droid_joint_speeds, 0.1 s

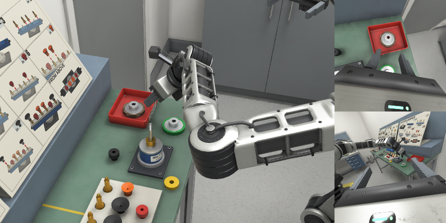R joints 10 37 14 117 -61 79 -45, 378 -181 261, 18 98 -7, 98 -18 -6, 110. L joints 71 42 -79 99 46 -67 -124, 574 172 86, 59 -6 -81, -9 -100 0, 50. Torso joints 429. Base. Camera 34 909 807, 43 -63 -65, -82 -57 1

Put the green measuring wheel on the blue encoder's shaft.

[0.00, 0.00, 0.00, 0.00, 0.00, 0.00, 0.00, 0.00, -0.12, 0.22, -0.04, 0.65, -0.22, -0.22, 0.40, 0.54, 0.000, 0.000, 0.000, 0.00]
